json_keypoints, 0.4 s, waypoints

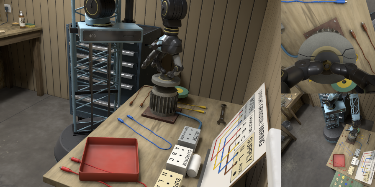R 631 205 188, 0 -1 -100, -92 -38 0, 11, tips 0 -21 157, 30 119 162, 0 14 159, -30 119 162. Base. Camera 1642 -234 575, -87 28 -40, 28 96 7
{"arm": {"points": [631.1, 205.9, 308.5, 645.6, 211.1, 188.4, 616.6, 199.1, 188.5], "thumb": [0.0, -20.7, 157.4], "index": [30.3, 118.6, 162.3], "middle": [0.0, 13.9, 158.6], "ring": [-30.3, 118.6, 161.9]}, "base": [0.0, 0.0, 0.000]}

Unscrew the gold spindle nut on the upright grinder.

{"arm": {"points": [630.5, 206.2, 308.1, 635.6, 214.1, 188.1, 625.5, 196.8, 188.2], "thumb": [0.0, -18.0, 156.2], "index": [30.3, 112.9, 166.4], "middle": [0.0, 11.1, 157.7], "ring": [-30.3, 113.1, 166.2]}}
